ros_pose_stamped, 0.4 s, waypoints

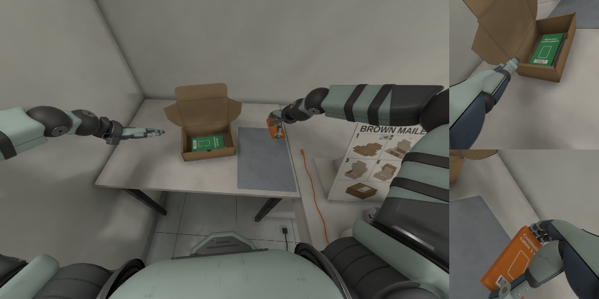R 578 -262 852, 0 0 -100, 100 3 0, 81, tips 15 -21 97, 18 95 100, 3 94 104, -10 94 100. L 481 254 879, -25 -21 -94, -84 53 11, 24, tips 47 -87 62, 22 -120 81, 3 -128 86, -15 -121 82. Base. Head -5 54. Camera 126 -5 1338, 58 -5 -81, -8 -100 0
right_pose: {position: {x: 0.5779, y: -0.2618, z: 0.8523}, orientation: {x: -0.697, y: -0.717, z: -0.002, w: 0.000}}
right_gripper: {position: 0.0806}
right_thumb: {thumb_x: 0.0154, thumb_y: -0.0215, thumb_z: 0.0972}
right_index: {index_x: 0.0176, index_y: 0.0951, index_z: 0.1001}
right_middle: {middle_x: 0.0032, middle_y: 0.0940, middle_z: 0.1040}
right_ring: {ring_x: -0.0104, ring_y: 0.0935, ring_z: 0.1003}
left_pose: {position: {x: 0.4806, y: 0.2535, z: 0.8786}, orientation: {x: 0.486, y: -0.858, z: 0.031, w: 0.164}}
left_gripper: {position: 0.0243}
left_thumb: {thumb_x: 0.0469, thumb_y: -0.0874, thumb_z: 0.0622}
left_index: {index_x: 0.0225, index_y: -0.1201, index_z: 0.0811}
left_middle: {middle_x: 0.0034, middle_y: -0.1285, middle_z: 0.0861}
left_ring: {ring_x: -0.0146, ring_y: -0.1212, ring_z: 0.0817}
base: {forward: 0.0000, left: 0.0000, turn_left: 0.000}
head: {pan: -0.080, tilt: 0.948}

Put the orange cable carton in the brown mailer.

right_pose: {position: {x: 0.5584, y: -0.1958, z: 0.8578}, orientation: {x: -0.511, y: -0.860, z: -0.001, w: 0.000}}
right_thumb: {thumb_x: 0.0089, thumb_y: -0.0177, thumb_z: 0.0986}
right_index: {index_x: 0.0175, index_y: 0.0829, index_z: 0.1042}
right_middle: {middle_x: 0.0032, middle_y: 0.0809, middle_z: 0.1061}
right_ring: {ring_x: -0.0096, ring_y: 0.0859, ring_z: 0.1024}
left_pose: {position: {x: 0.4815, y: 0.2529, z: 0.8783}, orientation: {x: 0.485, y: -0.858, z: 0.031, w: 0.164}}
left_gripper: {position: 0.0241}
left_thumb: {thumb_x: 0.0469, thumb_y: -0.0875, thumb_z: 0.0622}
left_index: {index_x: 0.0225, index_y: -0.1207, index_z: 0.0813}
left_middle: {middle_x: 0.0035, middle_y: -0.1285, middle_z: 0.0860}
left_ring: {ring_x: -0.0147, ring_y: -0.1213, ring_z: 0.0816}
base: {forward: 0.0002, left: 0.0000, turn_left: 0.000}
